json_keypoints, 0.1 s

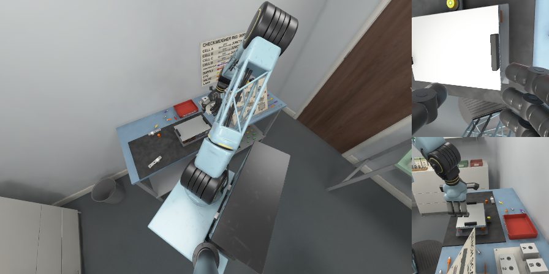R 328 -532 224, 23 31 -92, -56 -73 -39, 63, tips 0 -51 176, 30 36 178, 0 36 178, -30 36 178. Base. Camera -24 139 967, 28 -50 -82, -87 -49 0
{"arm": {"points": [299.6, -569.8, 334.8, 350.9, -502.0, 240.5, 304.7, -562.7, 208.2], "thumb": [0.0, -50.5, 176.0], "index": [30.3, 35.6, 178.1], "middle": [0.0, 35.6, 178.1], "ring": [-30.3, 35.6, 178.1]}, "base": [0.0, 0.0, 0.000]}

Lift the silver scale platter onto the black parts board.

{"arm": {"points": [339.0, -574.5, 313.2, 378.0, -506.0, 217.3, 349.5, -556.2, 190.9], "thumb": [0.0, -39.0, 176.0], "index": [30.3, 27.3, 178.0], "middle": [0.0, 27.3, 178.0], "ring": [-30.3, 27.3, 178.1]}, "base": [-0.1, 0.0, -0.001]}
